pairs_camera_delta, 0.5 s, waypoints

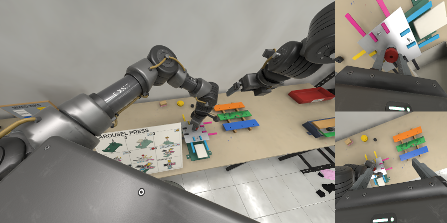R 323 -82 477, 6 20 98, 100 -7 -5, 110. L 176 93 702, 0 62 79, -61 62 -49, 34. Base. Head 20 52. Camera 727, 0 -62 -78

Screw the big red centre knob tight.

R: position x=+0 y=+0 z=+0 | L: position x=+1 y=+3 z=+2 rotation rx=+0.0 ry=+33.2 rz=+41.9 grip=-9 | base forward=+0 left=+0 turn_left=+0.0 | head pan=-0.1 tilt=+0.0
